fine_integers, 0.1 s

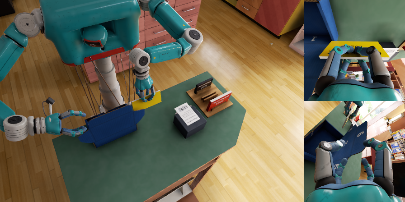R 484 -204 232, 10 94 -33, 99 -7 10, 60, tips 0 -37 123, 36 0 123, 0 37 123, -36 0 123. L 433 96 153, 28 1 -96, -71 67 -20, 8, tips 0 11 122, 11 0 122, 0 -11 122, -11 0 122. Base. Camera 954 -132 918, -53 26 -81, 43 90 1
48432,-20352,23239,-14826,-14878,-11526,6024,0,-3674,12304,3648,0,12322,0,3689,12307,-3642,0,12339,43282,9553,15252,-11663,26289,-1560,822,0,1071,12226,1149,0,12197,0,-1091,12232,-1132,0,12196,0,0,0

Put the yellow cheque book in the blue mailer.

48420,-20380,23235,-14822,-14872,-11523,6050,0,-3689,12313,3679,0,12327,0,3769,12330,-3693,0,12369,43266,3372,14845,-11081,25305,-2096,0,0,-462,11255,-963,0,10817,0,1189,10806,1014,0,10818,18,0,0
